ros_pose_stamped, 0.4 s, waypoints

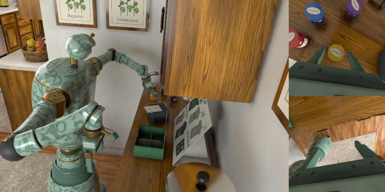R 358 -442 200, -1 0 -100, 0 -100 0, 110. L 484 451 50, 41 12 -91, 27 -96 -1, 71. Base. Camera 632 -1121 859, -12 88 -47, 99 16 4
right_pose: {position: {x: 0.3579, y: -0.4419, z: 0.1997}, orientation: {x: 1.000, y: 0.000, z: -0.004, w: 0.000}}
right_gripper: {position: 0.1100}
left_pose: {position: {x: 0.4841, y: 0.4509, z: 0.0496}, orientation: {x: -0.967, y: -0.131, z: -0.214, w: 0.033}}
left_gripper: {position: 0.0709}
base: {forward: 0.0000, left: 0.0000, turn_left: 0.000}

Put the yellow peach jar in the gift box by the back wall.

right_pose: {position: {x: 0.3578, y: -0.4420, z: 0.1996}, orientation: {x: 1.000, y: 0.000, z: -0.004, w: 0.000}}
left_pose: {position: {x: 0.4837, y: 0.4515, z: 0.0503}, orientation: {x: -0.967, y: -0.131, z: -0.214, w: 0.033}}
left_gripper: {position: 0.0388}
base: {forward: -0.0001, left: -0.0002, turn_left: 0.000}
